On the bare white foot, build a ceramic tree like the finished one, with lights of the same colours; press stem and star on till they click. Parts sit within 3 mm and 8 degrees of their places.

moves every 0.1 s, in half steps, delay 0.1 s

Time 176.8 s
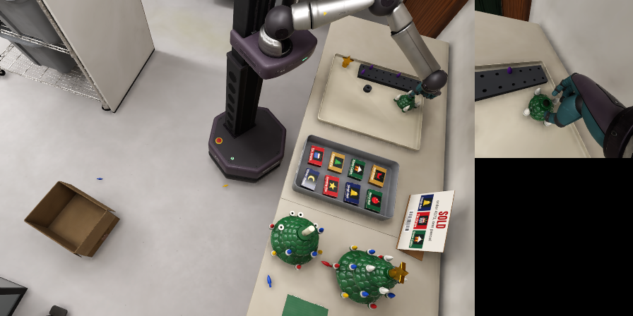C566 R714756450492598516592501540025t515519624i515574626m506544574r490540566l479539560e633664475

hold
hold
hold
hold
hold
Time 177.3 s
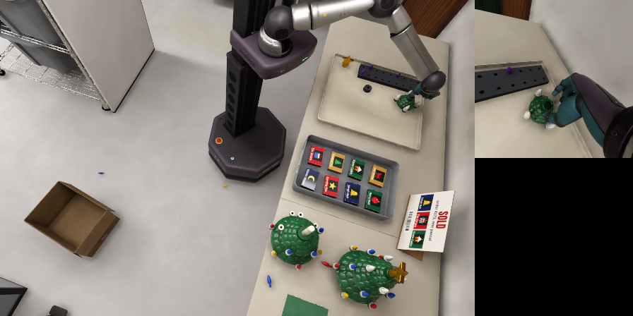C566 R715757451493598516592500540025t515519624i515574626m506544574r490540566l479539560e633664475

hold
R496498498
R495498496
hold
hold
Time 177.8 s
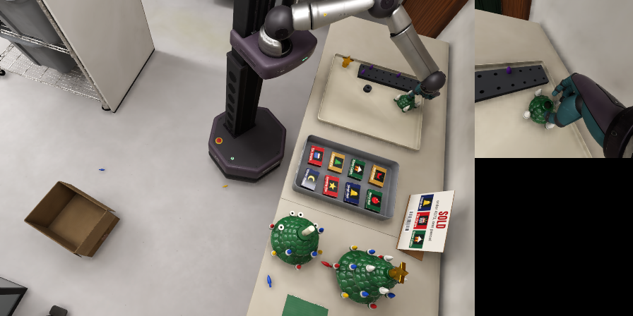C566 R714757450493598516592500540025t515519624i515574626m506544574r490540566l479539560e633664474

hold
hold
hold
hold
hold
